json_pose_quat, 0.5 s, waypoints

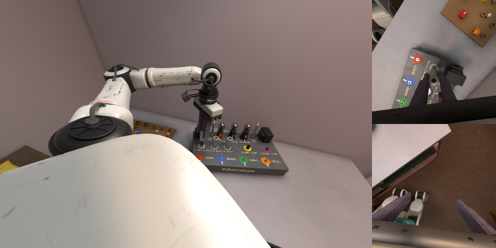R 330 -260 1092, 0 0 -100, 0 -100 0, 128. L 369 394 948, 0 0 -100, 4 100 0, 26. Base. Head 62 40. Camera 110 75 1339, 36 68 -64, 88 -47 0
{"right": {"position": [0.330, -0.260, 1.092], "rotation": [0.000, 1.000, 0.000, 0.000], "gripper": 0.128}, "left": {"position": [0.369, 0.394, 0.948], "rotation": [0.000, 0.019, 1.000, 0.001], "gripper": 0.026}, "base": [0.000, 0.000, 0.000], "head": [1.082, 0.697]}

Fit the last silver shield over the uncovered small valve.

{"right": {"position": [0.329, -0.261, 1.093], "rotation": [0.000, 1.000, 0.000, 0.001]}, "left": {"position": [0.369, 0.394, 0.909], "rotation": [0.002, 0.024, 1.000, 0.002], "gripper": 0.000}}
